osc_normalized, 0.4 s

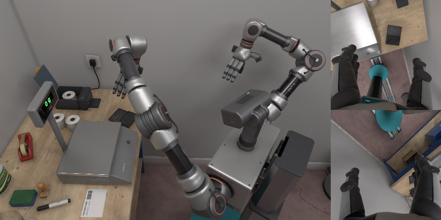R 264 -355 314, 5 24 -97, 8 97 25, 126, tips 0 -75 145, 23 74 147, 0 74 147, -23 74 147. L 631 51 339, 29 4 -96, 19 -98 2, 126, tips 0 76 145, 23 -74 147, 0 -74 147, -23 -74 147. Base. Camera -29 690 1043, 41 -59 -70, -82 -58 1

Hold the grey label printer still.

[0.000, 0.000, 0.000, 0.000, 0.000, 0.000, -1.00, 0.000, 0.000, 0.000, 0.000, 0.000, 0.000, 0.000, 0.000, 0.000, 0.000, 0.000, 0.000, 0.000, 0.000, 0.000, 0.000, 0.000, 0.000, -1.00, 0.000, 0.000, 0.000, 0.000, 0.000, 0.000, 0.000, 0.000, 0.000, 0.000, 0.000, 0.000, 0.482, 0.310, -0.190]
